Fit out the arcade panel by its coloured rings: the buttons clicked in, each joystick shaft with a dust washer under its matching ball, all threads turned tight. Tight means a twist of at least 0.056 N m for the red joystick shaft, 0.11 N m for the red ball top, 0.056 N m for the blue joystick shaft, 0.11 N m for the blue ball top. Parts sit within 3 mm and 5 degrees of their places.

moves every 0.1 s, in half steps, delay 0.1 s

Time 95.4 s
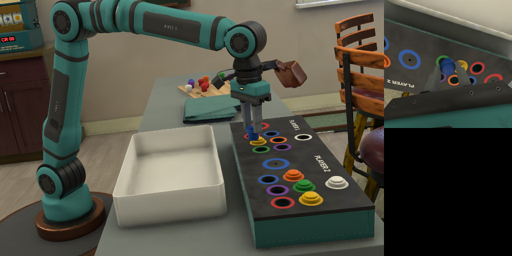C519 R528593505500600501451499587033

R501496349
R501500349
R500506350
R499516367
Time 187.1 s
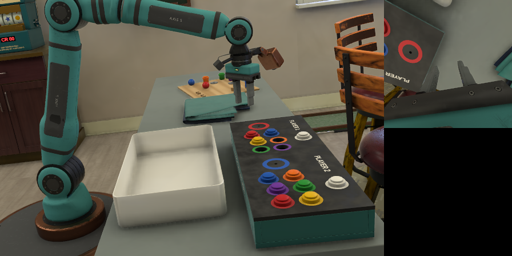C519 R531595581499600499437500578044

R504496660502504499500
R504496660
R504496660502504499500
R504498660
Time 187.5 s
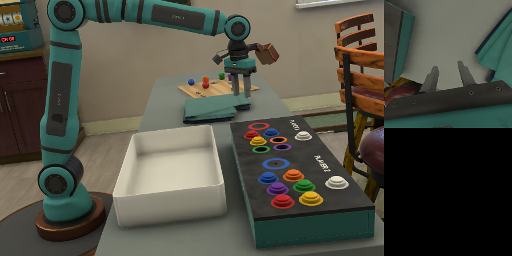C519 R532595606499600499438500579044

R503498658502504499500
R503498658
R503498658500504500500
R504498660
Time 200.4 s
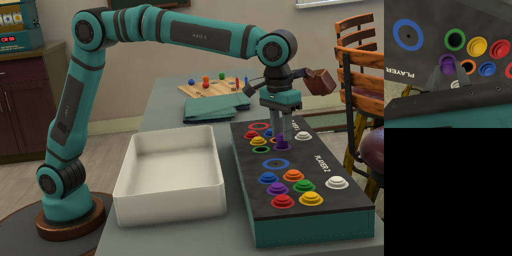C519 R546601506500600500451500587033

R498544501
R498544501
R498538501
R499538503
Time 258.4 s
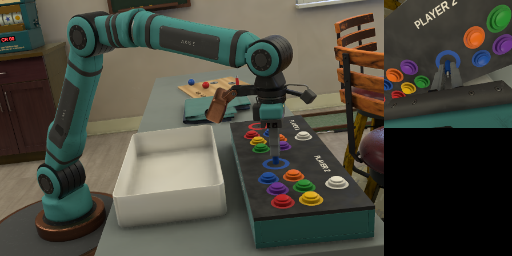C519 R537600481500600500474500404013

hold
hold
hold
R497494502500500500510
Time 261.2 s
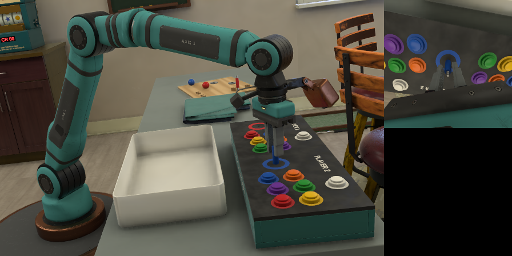C519 R537600481500600499452500588020

R497496502503346501500
R497496502501346502500
R498498501501346502500
R498498501500346500500
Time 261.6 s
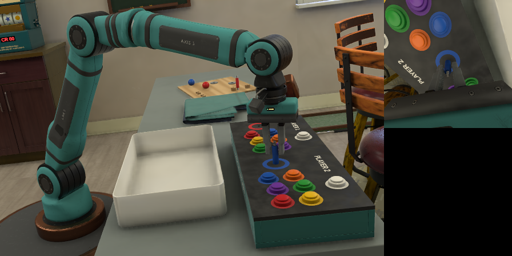C519 R537600481500600500403500523020

R498498501500346500500
R498496501500354500500
R498496501500392500500
R498496501
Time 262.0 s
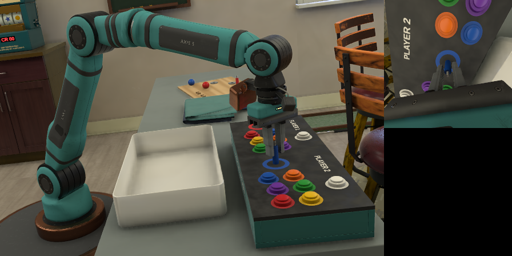C519 R537600481500600500412500453020

R498496501500474500500
R497496502500492500480
hold
hold
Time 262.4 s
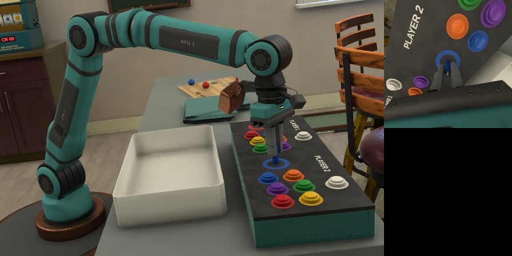C519 R537600481500600500428500430014

hold
R497496502500508500500
R497496502500548500500
R497496502500592500500
R497496502500630500500
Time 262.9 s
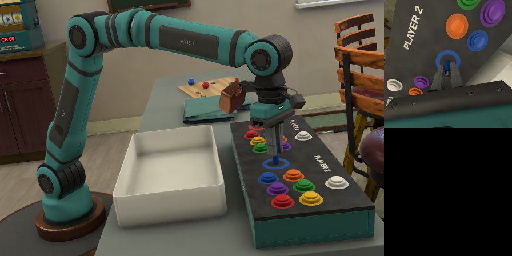C519 R537600481500600500425500434013

R497496502500648500500
R497496502500654500500
R498496501500656500500
R498496501500656500500
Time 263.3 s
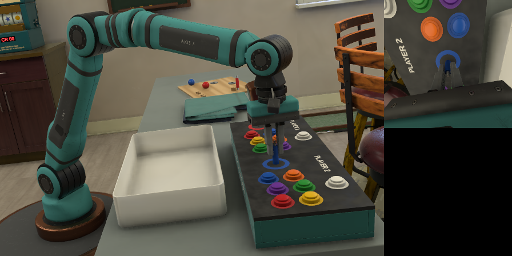C519 R537600481500600500400500500013

R498496501500656500500
R498496501500654500500
R498496501500654500500
R498496501500654500500
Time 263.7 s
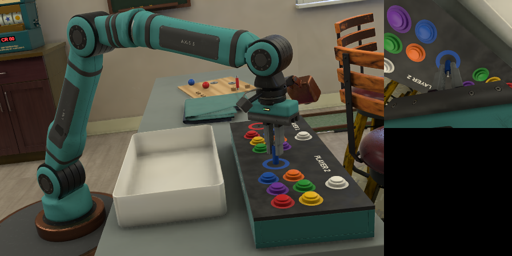C519 R537600481500600500434500575013

R498496501500654500500
R498496501500654500500
R498496501500654500500
R498496501500654500500
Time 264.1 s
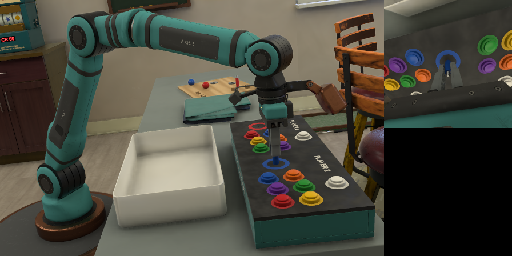C519 R537600481500600500511500599013

R498496501498654501500
R498496501498654501500
R498496501498654501500
R498496501500654500500
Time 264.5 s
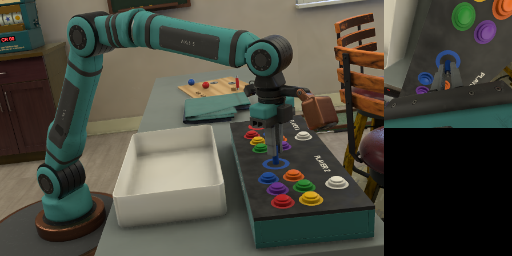C519 R537600481500600500581500559013

R498496501500654500500
R498496501498656501500
R498496501498656501500
R498496501500654500500
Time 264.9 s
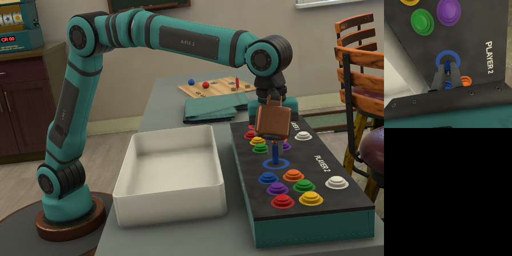C519 R537600481500600500599500490013

R498496501500654500500
R498494501500654500500
R498494501500654500500
R498494501500654500500
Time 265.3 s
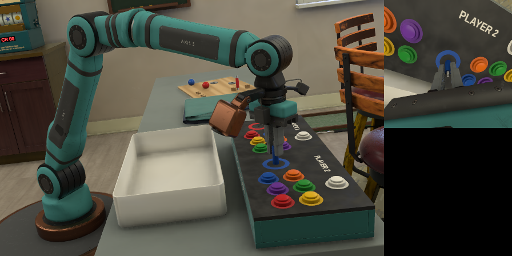C519 R537600481500600500550500413013

R498494501500646500500
R498494501500608500500
R497494502500562500500
R497494502500526500500
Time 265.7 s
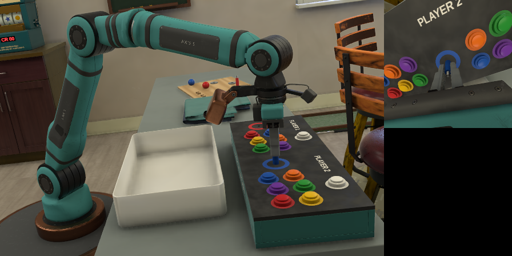C519 R537600481500600500481500402013

hold
hold
hold
R497494502500500500510
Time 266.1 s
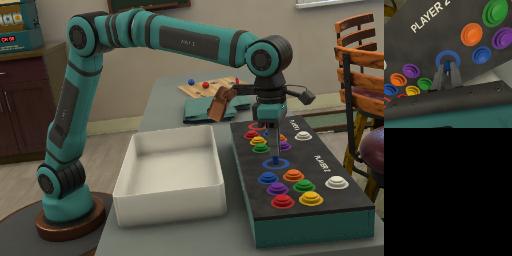C519 R537600481500600500463500407013

R497494502500500500507
hold
hold
R500498500500492500500
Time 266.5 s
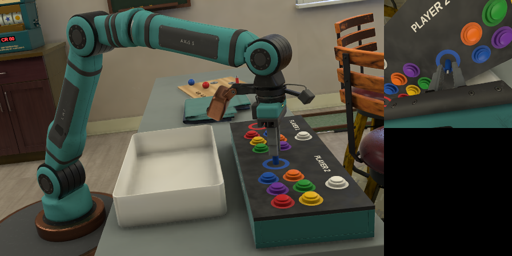C519 R537600481500600500463500407020

R498498501500452500500
R498498501500408500500
R498498501500370500500
R498496501500354500500
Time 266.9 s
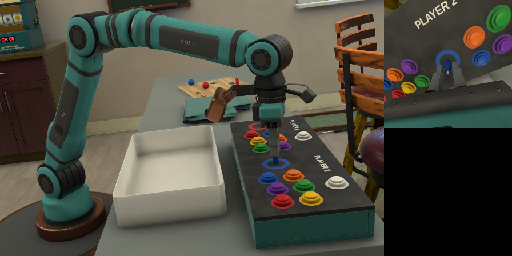C519 R537600481500600500481500402020

R498496501500348500500
R498496501500346500500
R498496501500346500500
R498496501499346498500
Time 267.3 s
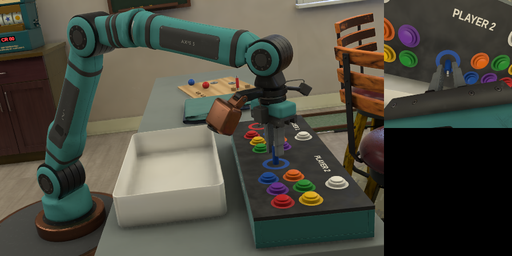C519 R537600481500600501557501418020

R497496502499346498500
R497496502499346498500
R497496502499344498500
R498498501500344500500
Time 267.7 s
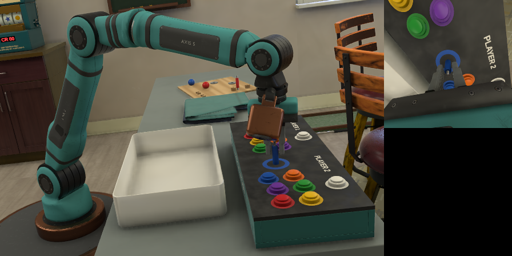C519 R537600481500600500599500487020

R498498501500346500500
R498496501500346500500
R498496501500346500500
R497496502502346499500
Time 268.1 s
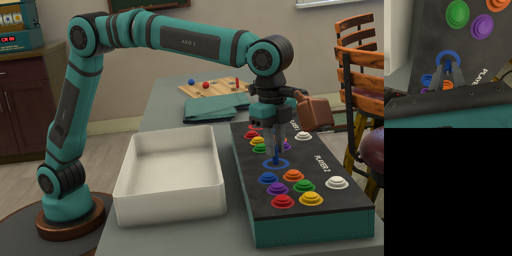C519 R537600481499600500576501565020

R498496501502346499500
R498496501502346499500
R498496501502346499500
R498496501502346499500
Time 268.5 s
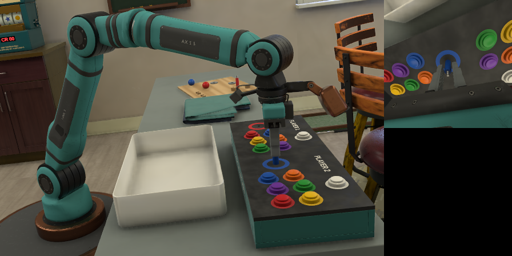C519 R537600481499600500513500599020

R498496501500346500500
R498496501500346500500
R497496502500346500500
R497498502501346502500
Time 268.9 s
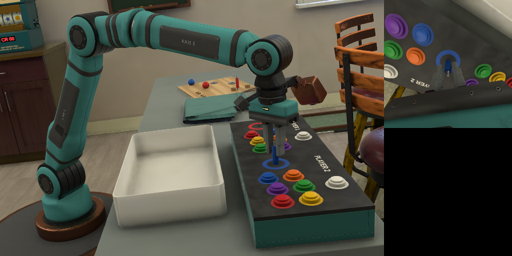C519 R537600481500600500427500569020

R498498501501346502500
R498498501501346502500
R498496501501346502500
R498496501500352500500
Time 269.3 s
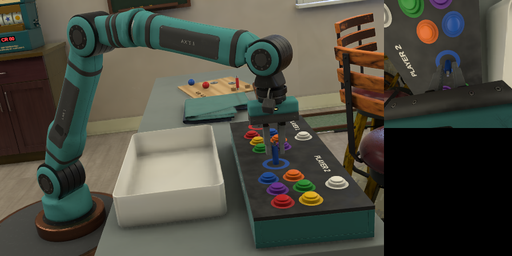C519 R537600481500600500400500492020

R498496501500392500500
R498496501500436500500
hold
R498496501500494500480
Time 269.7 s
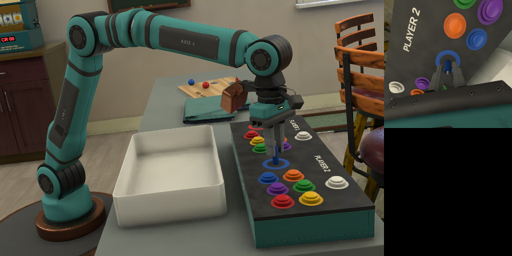C519 R537600481500600500426500433020

R498496501500500500500
hold
hold
R497496502500508500500
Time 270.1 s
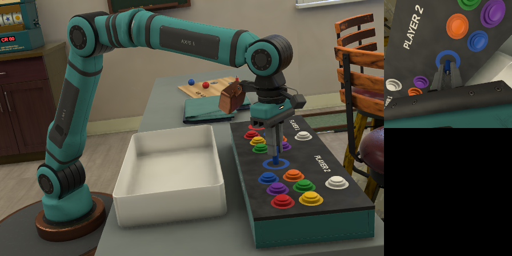C519 R537600481500600500428500431013

R497496502500546500500
R497496502500592500500
R498496501500628500500
R498496501500646500500
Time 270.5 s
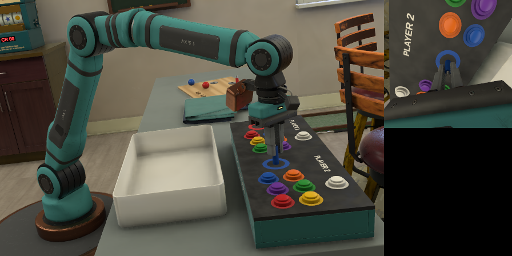C519 R537600481500600500412500453013

R498496501500652500500
R498496501500654500500
R498496501499654498500
R498496501499654498500
